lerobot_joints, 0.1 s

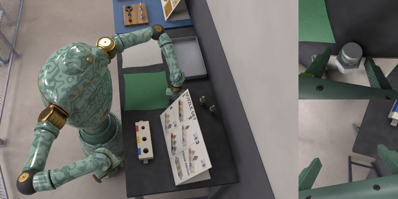R joints 130 65 -111 117 -111 112 -142, 415 -313 215, -1 0 -100, 43 90 0, 110. L joints 93 58 -108 100 118 -48 -28, 505 221 22, 17 -51 -84, 95 31 0, 66. Torso joints 314. Base. Camera 756 -468 1402, -26 42 -87, 89 46 -4
{"right_j1.pos": 130.3, "right_j2.pos": 65.3, "right_j3.pos": -111.1, "right_j4.pos": 116.8, "right_j5.pos": -110.8, "right_j6.pos": 112.1, "right_j7.pos": -141.6, "right_grip.pos": 100, "left_j1.pos": 93.2, "left_j2.pos": 57.9, "left_j3.pos": -108.4, "left_j4.pos": 100.3, "left_j5.pos": 117.6, "left_j6.pos": -47.9, "left_j7.pos": -28.2, "left_grip.pos": 60, "t1.pos": 313.9, "forward.pos": 0.0, "left.pos": 0.0, "turn_left.pos": 0.0}

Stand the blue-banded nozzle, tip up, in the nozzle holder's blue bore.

{"right_j1.pos": 130.2, "right_j2.pos": 65.3, "right_j3.pos": -111.1, "right_j4.pos": 116.8, "right_j5.pos": -110.8, "right_j6.pos": 112.1, "right_j7.pos": -141.6, "right_grip.pos": 100, "left_j1.pos": 93.3, "left_j2.pos": 57.9, "left_j3.pos": -108.5, "left_j4.pos": 100.2, "left_j5.pos": 117.7, "left_j6.pos": -48.0, "left_j7.pos": -28.2, "left_grip.pos": 23, "t1.pos": 313.9, "forward.pos": 0.0, "left.pos": 0.0, "turn_left.pos": 0.0}
